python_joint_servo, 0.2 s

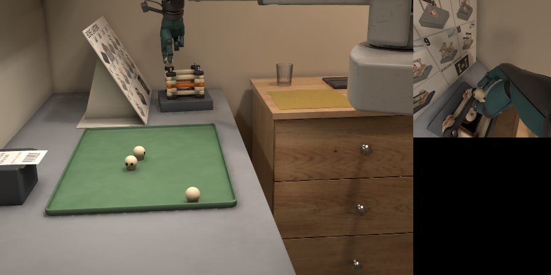R joints 23 88 240 -14 -69 37, 760 -320 141, -13 19 -97, 54 -81 -23, 32, tips 15 24 122, 24 71 123, 6 71 122, -8 30 72, -17 31 63. Torso joints 709. Base. Camera -7 1170 431, 38 -87 -31, -92 -39 -2
arm.servo_j([0.394, 1.533, 0.240, -0.243, -1.196, 0.641])
arm.gripper.move(0.032)
arm.move_thumb(0.015, 0.024, 0.122)
arm.move_index(0.024, 0.071, 0.123)
arm.move_middle(0.006, 0.071, 0.122)
arm.move_ring(-0.008, 0.030, 0.072)
arm.move_little(-0.017, 0.031, 0.063)
torso.move(0.709)
base.move(0.000, 0.000, 0.000)

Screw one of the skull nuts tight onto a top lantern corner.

arm.servo_j([0.441, 1.533, 0.236, -0.010, -1.110, 0.033])
arm.move_thumb(0.015, 0.023, 0.122)
arm.move_ring(-0.008, 0.031, 0.075)
arm.move_little(-0.017, 0.032, 0.070)
